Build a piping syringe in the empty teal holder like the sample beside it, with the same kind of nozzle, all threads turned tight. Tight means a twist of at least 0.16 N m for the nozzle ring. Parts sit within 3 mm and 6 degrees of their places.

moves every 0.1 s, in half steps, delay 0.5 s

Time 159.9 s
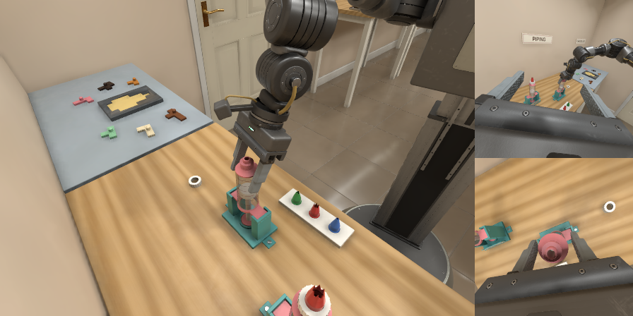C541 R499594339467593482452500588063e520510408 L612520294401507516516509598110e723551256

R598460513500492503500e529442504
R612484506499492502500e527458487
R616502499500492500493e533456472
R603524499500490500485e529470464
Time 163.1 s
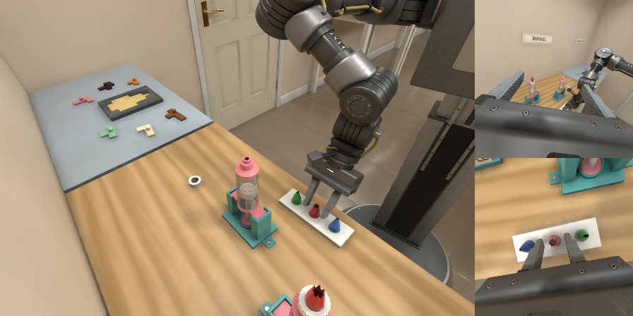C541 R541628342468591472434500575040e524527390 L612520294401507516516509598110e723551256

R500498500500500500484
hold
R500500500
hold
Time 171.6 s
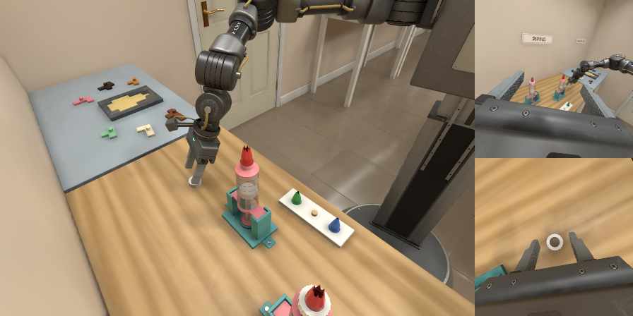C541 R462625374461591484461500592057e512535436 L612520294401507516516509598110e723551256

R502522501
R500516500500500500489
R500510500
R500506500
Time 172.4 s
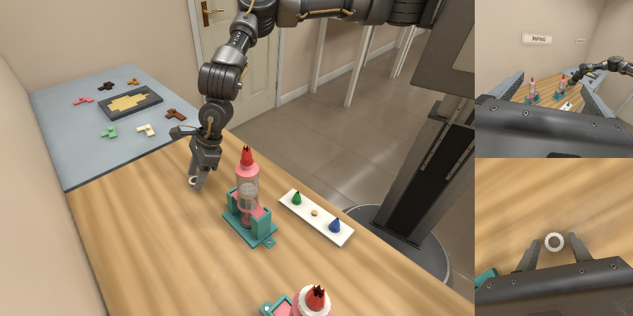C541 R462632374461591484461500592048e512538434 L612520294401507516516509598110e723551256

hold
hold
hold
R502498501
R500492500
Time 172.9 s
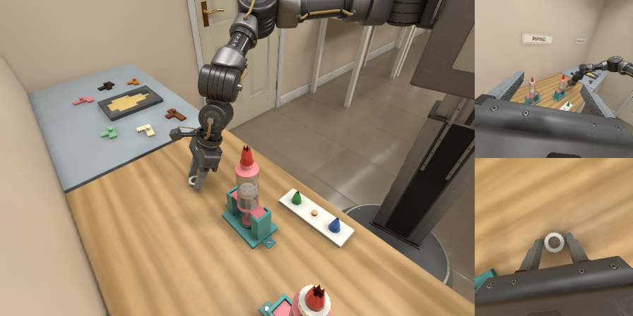C541 R462633374461591484461500592046e512539434 L612520294401507516516509598110e723551256

R500484500
R500474500
R502468501
R500476500
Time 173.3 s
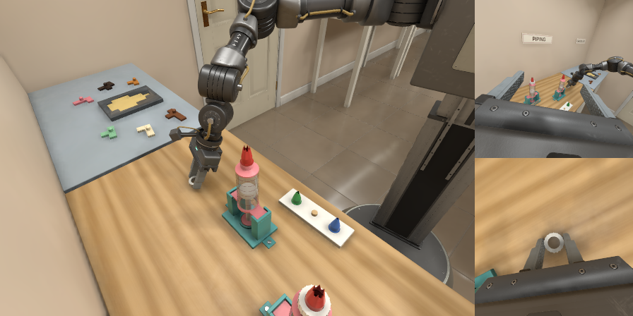C541 R462633374461591484461500592036e512539434 L612520294401507516516509598110e723551256

R500488500
hold
hold
hold
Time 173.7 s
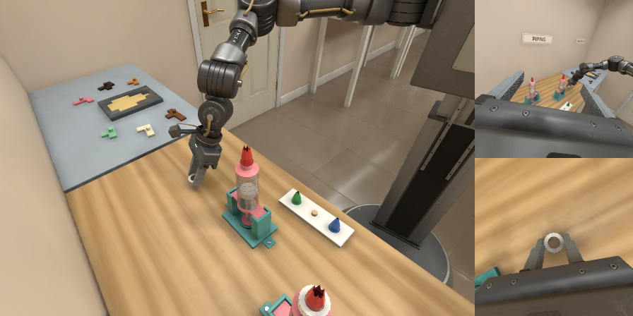C541 R462629374461591484461500592036e512538435 L612520294401507516516509598110e723551256

R504478498
R510452493
R523422479500496500500
R538406466500490500500e504444498
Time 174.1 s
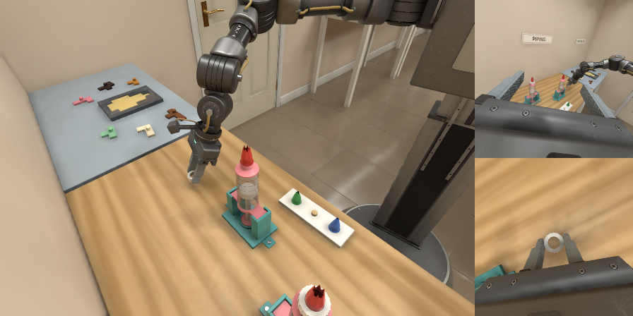C541 R463627374461591484461500592036e512536435 L612520294401507516516509598110e723551256

R548396456500486500500
R550394453500486500500
R551392451500486500500
R550394453501488498500
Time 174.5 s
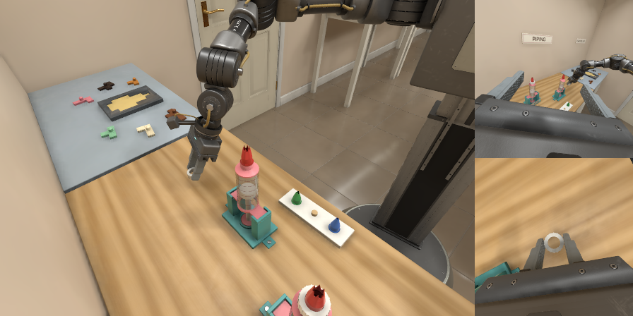C541 R464622373461591484461500592036e512534436 L612520294401507516516509598110e723551256

R553394452501486498500
R554394451501486498500
R555398449500486500500e519434467
R558404446500486500500e529420461
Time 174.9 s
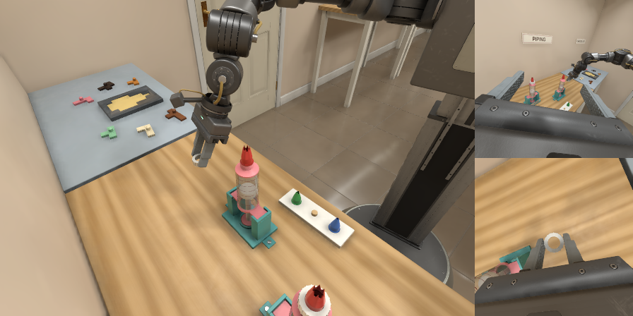C541 R472602365462590480454500589036e513524436 L612520294401507516516509598110e723551256

R568416438500486500500e532422454
R575434433500488500500e537428447
R571474438500490500500e527456447
R555512449e516484452
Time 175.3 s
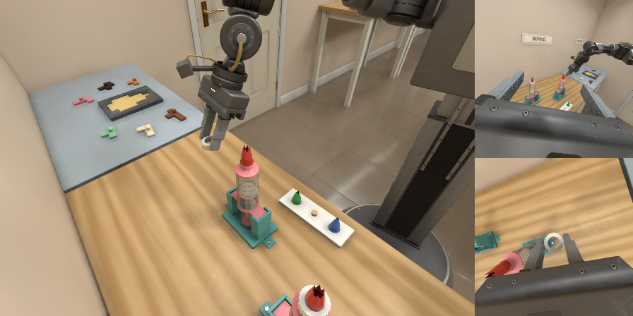C541 R482582356465591477446500584036e515513431 L612520294401507516516509598110e723551256

R531540471
R511546488
R500532500
hold
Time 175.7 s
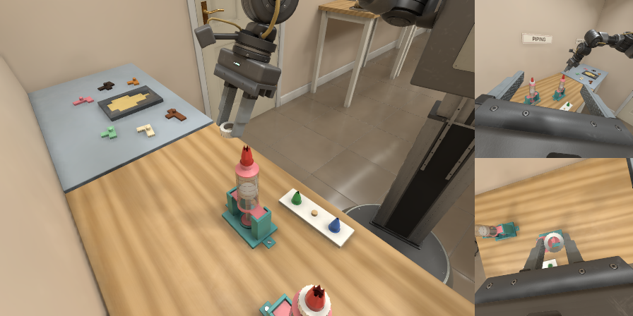C541 R495567344466591474439500579036e521499423 L612520294401507516516509598110e723551256

hold
hold
hold
R500502500
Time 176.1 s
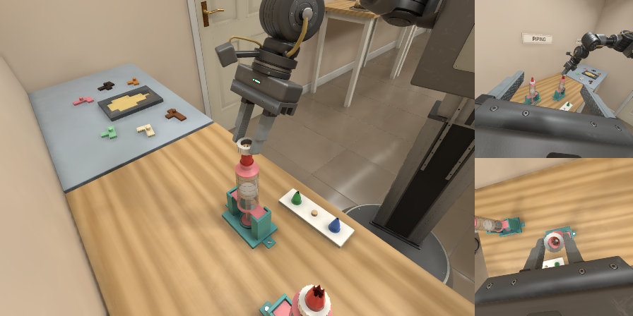C541 R500574339467591474438500578036e522498416 L612520294401507516516509598110e723551256

R500508500
R500512500
R500512500
R500512500
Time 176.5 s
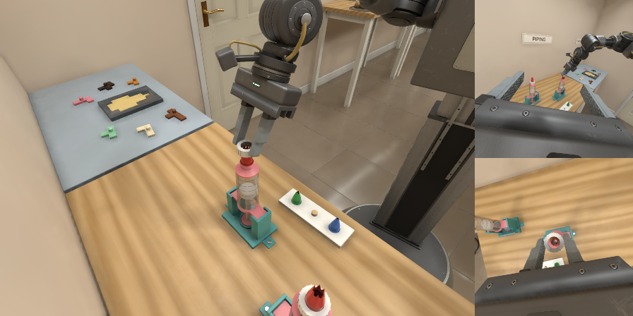C541 R501574339467591474438500578036e522499417 L612520294401507516516509598110e723551256

R500512500
R500512500
R500512500
R502512501
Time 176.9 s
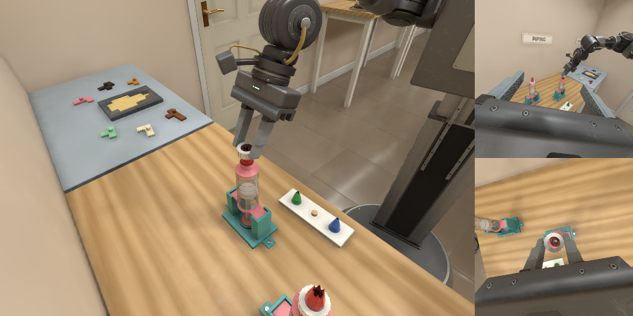C541 R500576339467591474438500578036e521500416 L612520294401507516516509598110e723551256

R502512501
R499512502
R499512502
R500512500
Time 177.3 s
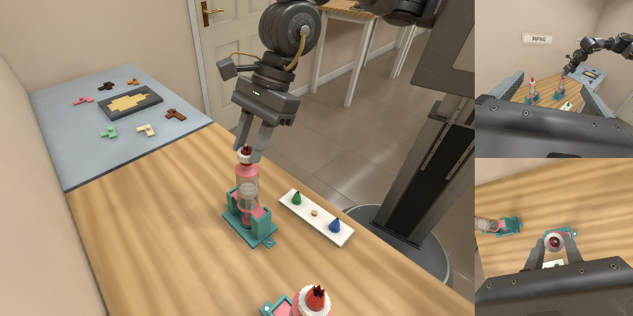C541 R500578339467591474438500578036e521501416 L612520294401507516516509598110e723551256

R500500500
hold
hold
hold
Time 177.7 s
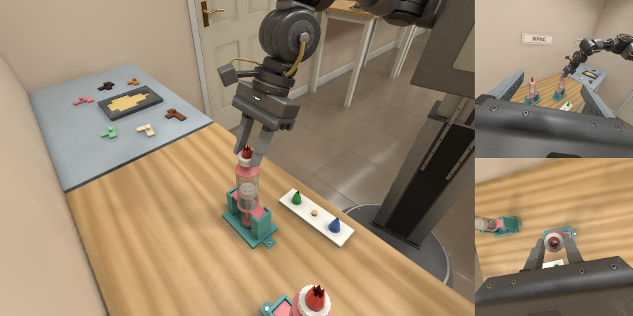C541 R500581339467591474438500578036e520503416 L612520294401507516516509598110e723551256

hold
hold
R500498500500500500513
R501498498
hold
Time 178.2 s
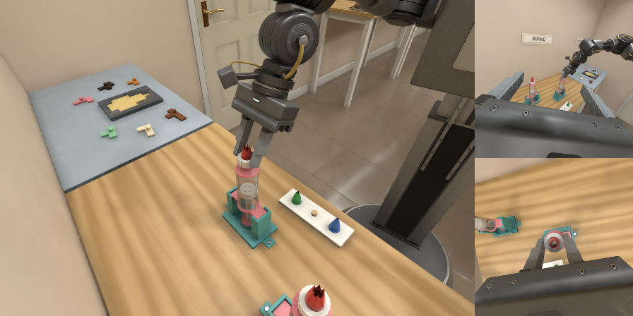C541 R500581339467591474438500578036e520503416 L612520294401507516516509598110e723551256

hold
hold
R500502503506500492500
R500504503517500480500
R502504501524500471500
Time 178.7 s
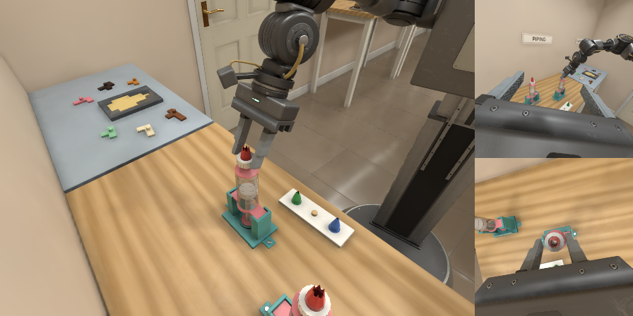C541 R500581339467591474438500578048e520503416 L612520294401507516516509598110e723551256

R503504500528500466500
R503504502528500466500
R505506504529500464500e538494411
R505502504523472475500
R503498500514430488500
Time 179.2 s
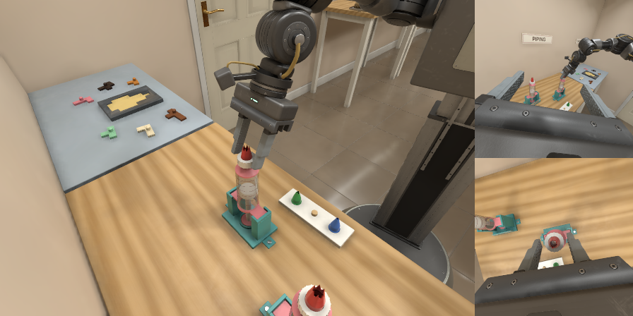C541 R500581339472593478438500578049e521503414 L612520294401507516516509598110e723551256

R502496501504396498500
R500498503500384500500
R500500503500380500500
R500500500500380500500e503494500
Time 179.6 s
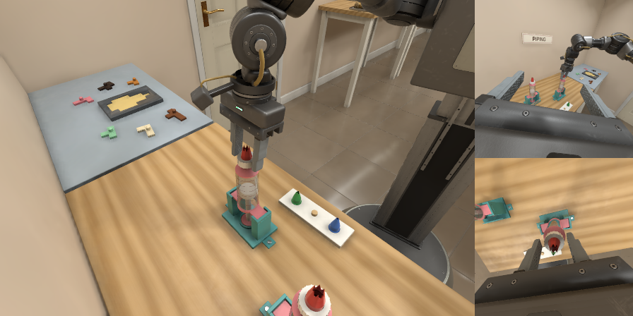C541 R501582339494600495437500578049e525503400 L612520294401507516516509598110e723551256

R500500500500408500500
R500500500500450500500
hold
R500500500500498500477
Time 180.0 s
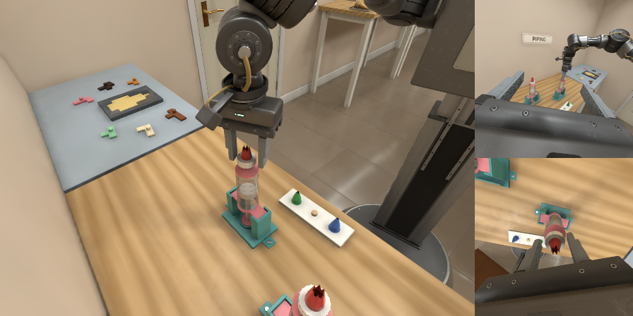C541 R501582339500600500406500533049e529499394 L612520294401507516516509598110e723551256

hold
hold
hold
hold
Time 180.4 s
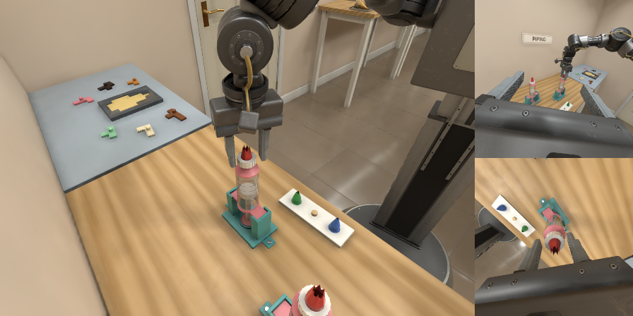C541 R501582339500600500404500473049e530498395 L612520294401507516516509598110e723551256

R500500500500530500500
R500502500500574500500
R500502500498610499500
R500502500500624500500
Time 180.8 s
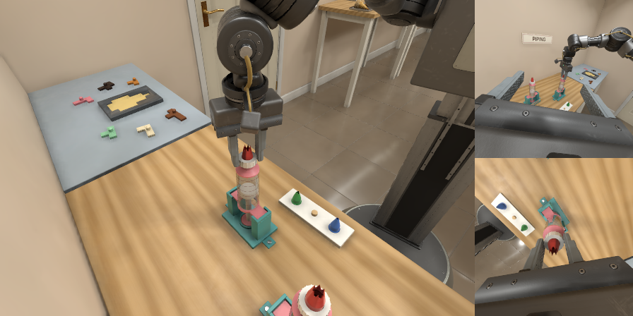C541 R501582339500600500404500472036e530498394 L612520294401507516516509598110e723551256

R502502501500628500500e493514502
R502502501500628500500e499504502
R502502501500628500500e499502502
R500502500500628500500e500502500
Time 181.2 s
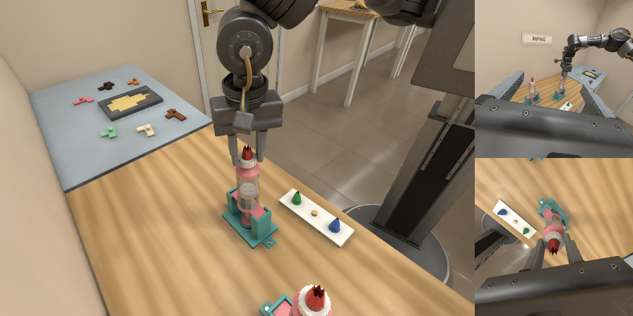C541 R501582339500600500400500491036e530499394 L612520294401507516516509598110e723551256

R500502500500630500500e500502497
R500502500500628500500e500500500
R500502500500628500500e500500497
R500504500500628500500e501500496
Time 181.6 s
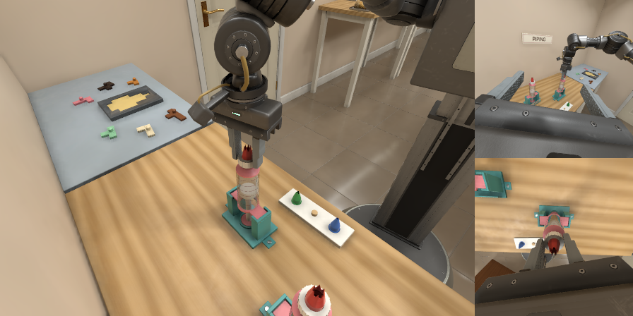C541 R501582340500600500425500567036e528502395 L612520294401507516516509598110e723551256

R500504500501628498500e501502496
R502504501501628498500e501500496
R502502501501628498500e501500498
R502502501501628498500e501502496
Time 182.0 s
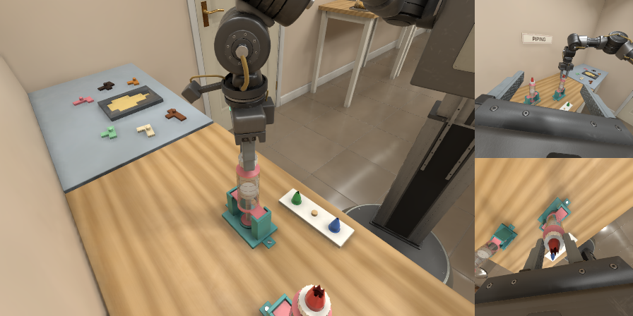C541 R501582339500600499500501600036e528503395 L612520294401507516516509598110e723551256

R502502501501630498500e501502496
R502502501501628498500e501504496
R503502500501628498500e502502497
R503502500500628500500e501500498
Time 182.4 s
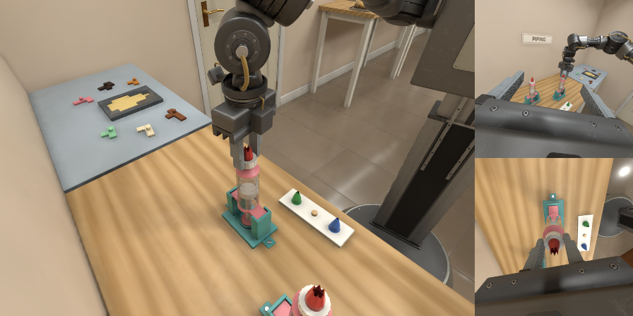C541 R501582339500600499574501568036e528502395 L612520294401507516516509598110e723551256

R501502498500628500500
R500502500498628499500e494510501
R500502500498598499500
R500502500498554499500
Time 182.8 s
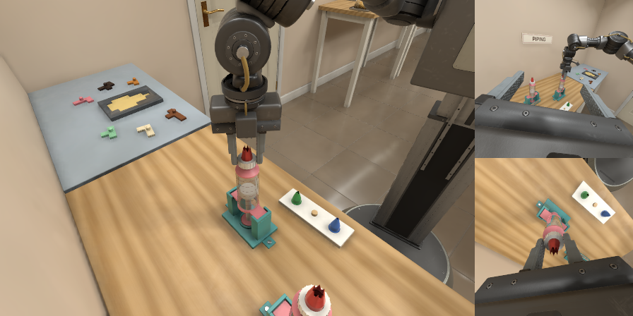C541 R501582340499600500600501491036e528502395 L612520294401507516516509598110e723551256

R500502500500518500500
hold
hold
R500502500500498500512
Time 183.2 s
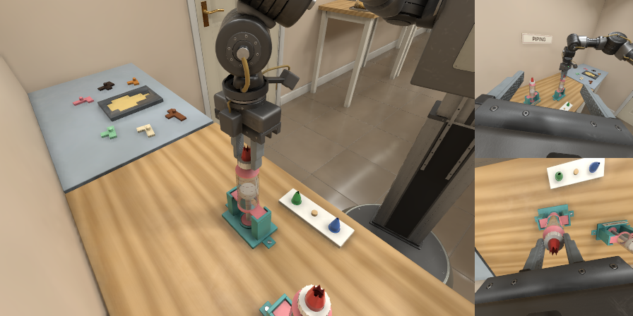C541 R501582340499600500560501420036e527504395 L612520294401507516516509598110e723551256

hold
hold
hold
R500498500500490500500
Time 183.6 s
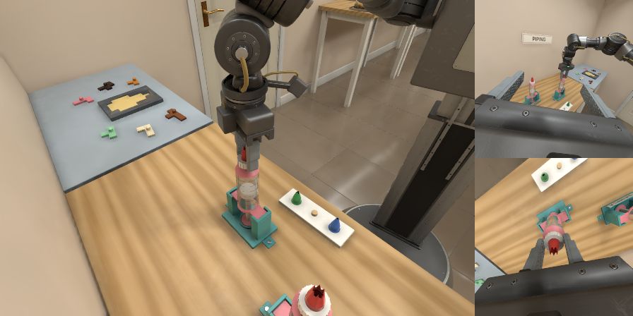C541 R501582340500600500539500408036e527504395 L612520294401507516516509598110e723551256

R500498500500450500500e506486499
R500498500500408500500
R502500501500380500500
R502500501500374500500
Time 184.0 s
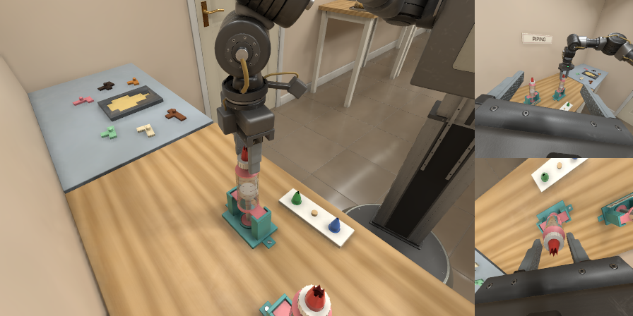C541 R501583340500600500539500408048e527504395 L612520294401507516516509598110e723551256

R500500500500374500500
R500500500500374500500
R500500500500372500500e505494496
R500498500500374500500e500502497
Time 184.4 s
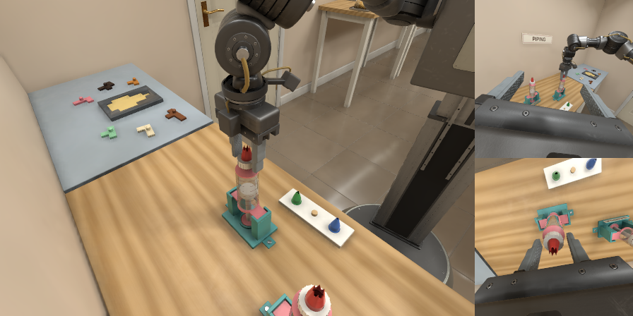C541 R501583339500600500571500429048e528502395 L612520294401507516516509598110e723551256

R500500500500374500500e497508498
R500500500500374500500
R500500500500374500500e501500498
R500498500500376500500e500502500
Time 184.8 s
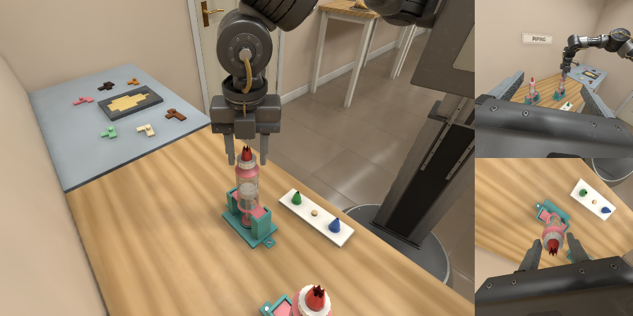C541 R501583340500600500600500505048e529499395 L612520294401507516516509598110e723551256

R500500500500376500500
R500500500500374500500e500498500
R500500500500372500500e499500502
R499500502500372500500e496506502
